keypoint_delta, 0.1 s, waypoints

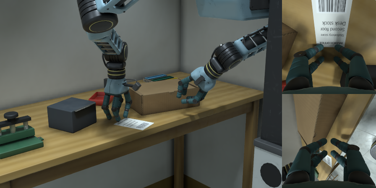R 144 402 1330, -58 71 40, 59 70 -40, 8, tips 19 -12 131, 19 12 131, -19 12 131, -19 -12 131. L -90 454 1301, -2 100 1, -51 0 -86, 26, tips 18 21 131, 19 -21 131, -19 -21 131, -19 21 131. Base. Camera 1274, -1 28 96, 100 2 0

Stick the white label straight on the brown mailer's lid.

R464500497501511490522522481t500495500i500506500m500506500r500493500 L493500505497499497502499504t501501500i500500500m500500500r500500500 B500500500
